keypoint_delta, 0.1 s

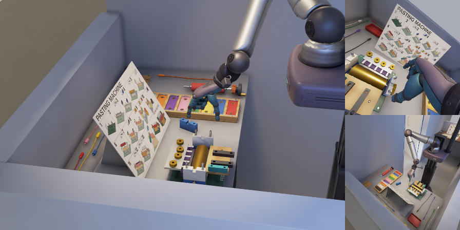R 82 973 1493, -2 99 -12, -98 0 20, 60, tips 14 -5 124, 15 98 125, 6 43 74, -10 40 66, -22 39 59. Base. Camera 1156, -1 54 84, 100 3 0

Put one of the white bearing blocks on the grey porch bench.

R500565499496499501505499499t500500500i500500500m500500499l500500499 B500500500
